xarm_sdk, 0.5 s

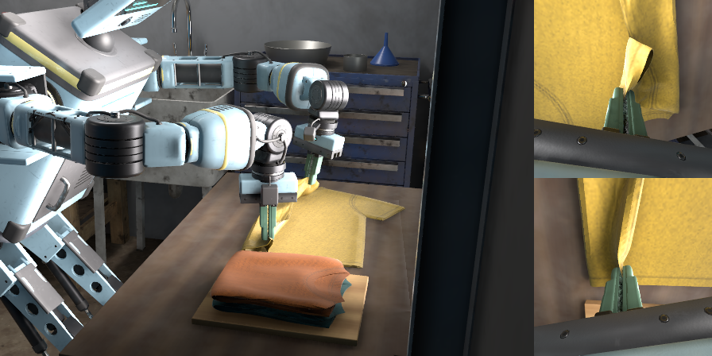R 575 -172 43, 1 0 -100, 94 33 1, 2. L 606 124 64, -17 -1 -99, -91 38 16, 2. Base. Camera 863 -1347 575, -23 92 -32, 97 24 1
right.set_servo_cartesian([574.6, -171.5, 43.2, 179.6, 0.3, 109.4])
right.set_gripper_position(18)
left.set_servo_cartesian([605.5, 124.2, 64.4, 171.0, -4.2, -112.2])
left.set_gripper_position(19)
base.move(0.0, 0.0, 0.0)

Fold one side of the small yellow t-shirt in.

right.set_servo_cartesian([561.3, -183.1, 55.6, 179.5, 0.0, 103.1])
right.set_gripper_position(0)
left.set_servo_cartesian([584.4, 122.3, 88.6, 173.5, -2.7, -108.0])
left.set_gripper_position(5)
